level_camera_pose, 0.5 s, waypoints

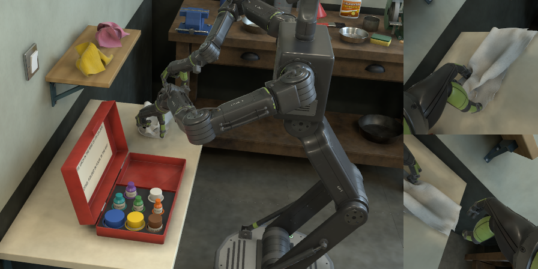R -64 1031 1986, -15 98 15, -96 -18 20, 40, tips 14 20 124, 24 74 126, 7 74 126, -10 40 66, -21 39 60. L -133 1110 1779, 0 100 1, 82 1 -57, 76, tips 15 -1 124, 24 -91 125, 7 -94 125, -10 -40 66, -21 -39 60. Base. Camera 1965, 3 53 85, 100 -5 0
R484758747485598515404482520040t500500500i500500500m500500500r500500500l500500500 L467777695500600501582501443076t500500500i500500500m500500500r500500500l500500500 B500500500

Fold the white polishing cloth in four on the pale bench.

Rm500499500 L468778694500600501582501443088t500505500i500494500m500494501
